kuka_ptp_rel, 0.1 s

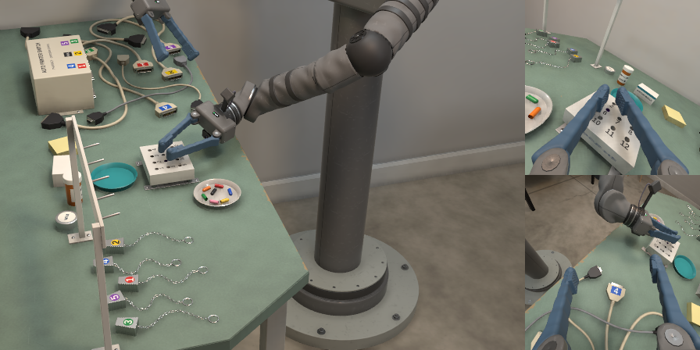R joints 26 72 -34 113 134 -68 110, 453 -241 147, 14 77 -62, 92 13 38, 124. L joints 72 6 -120 79 8 -86 -17, 698 -48 72, 98 -14 -11, -11 -96 25, 12. Camera 1866 1102 1128, -66 -50 -57, -62 79 3

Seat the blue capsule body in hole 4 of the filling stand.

L: PTP_REL {A1 -0.39, A2 2.33, A3 3.72, A4 1.99, A5 2.72, A6 3.27, A7 3.78}
L: GRIP(0.3)
